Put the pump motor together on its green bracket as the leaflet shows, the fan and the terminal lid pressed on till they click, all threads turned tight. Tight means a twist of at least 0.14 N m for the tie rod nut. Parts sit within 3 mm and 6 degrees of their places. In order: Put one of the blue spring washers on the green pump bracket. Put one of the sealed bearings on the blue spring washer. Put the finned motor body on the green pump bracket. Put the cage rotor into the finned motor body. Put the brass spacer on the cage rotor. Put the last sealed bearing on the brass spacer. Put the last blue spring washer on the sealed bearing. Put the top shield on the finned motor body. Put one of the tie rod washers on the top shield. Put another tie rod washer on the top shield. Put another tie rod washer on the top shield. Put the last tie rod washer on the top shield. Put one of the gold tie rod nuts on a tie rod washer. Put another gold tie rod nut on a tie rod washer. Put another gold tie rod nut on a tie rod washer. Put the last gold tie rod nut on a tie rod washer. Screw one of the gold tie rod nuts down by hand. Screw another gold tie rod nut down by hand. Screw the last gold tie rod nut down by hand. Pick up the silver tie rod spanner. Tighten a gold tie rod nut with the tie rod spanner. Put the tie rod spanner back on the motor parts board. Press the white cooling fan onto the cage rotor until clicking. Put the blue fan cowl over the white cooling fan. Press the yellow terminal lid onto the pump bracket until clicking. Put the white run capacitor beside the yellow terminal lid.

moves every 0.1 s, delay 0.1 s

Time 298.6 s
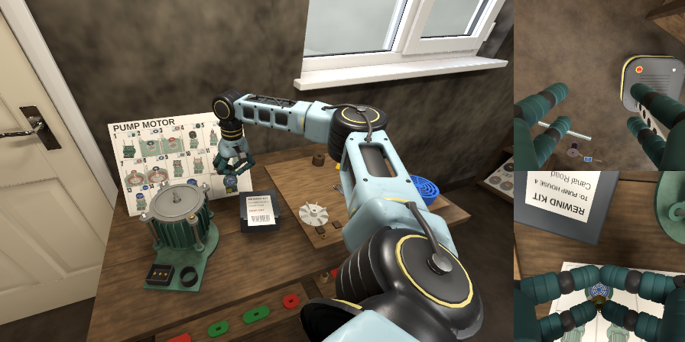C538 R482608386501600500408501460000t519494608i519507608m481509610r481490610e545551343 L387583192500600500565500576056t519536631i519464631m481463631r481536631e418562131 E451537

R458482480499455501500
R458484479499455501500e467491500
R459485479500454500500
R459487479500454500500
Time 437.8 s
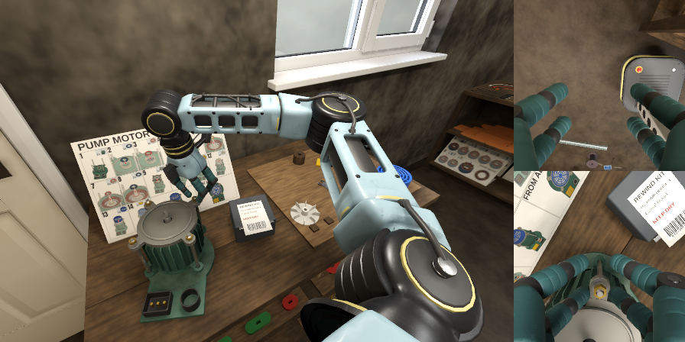C538 R462596354507599516592500460018t518483631i519517631m481517631r481483631e535545344 L387583192500600500565500576056t519536631i519464631m481463631r481536631e418562131 E451537

R500503500500492500500
hold
hold
hold
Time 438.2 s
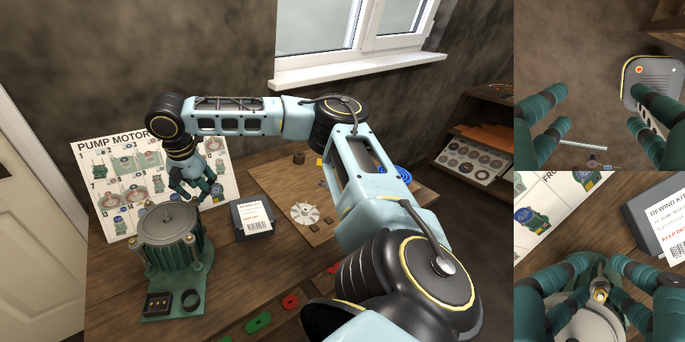C538 R461596354504598517598500478018t518483631i519517631m481517631r481483631e536546344 L387583192500600500565500576056t519536631i519464631m481463631r481536631e418562131 E451537

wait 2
Rt500504500i500495500m500495500r500505500
hold
R501499500t500504500i500495500m500495500r500505500
Rt500504500i500495500m500500499r500505500
Rt500504500i500495500m500500499r500500499
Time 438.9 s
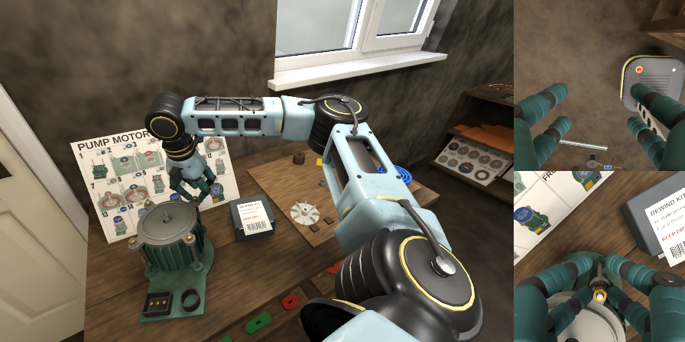C538 R461597354504598517598500478011t518486631i519513631m481515632r481486631e536546344 L387583192500600500565500576056t519536631i519464631m481463631r481536631e418562131 E451537

Rt500504500i500495500r500500499
Rt500504501i500495500m500499500
Rt500504500i500495500
Ri500499500
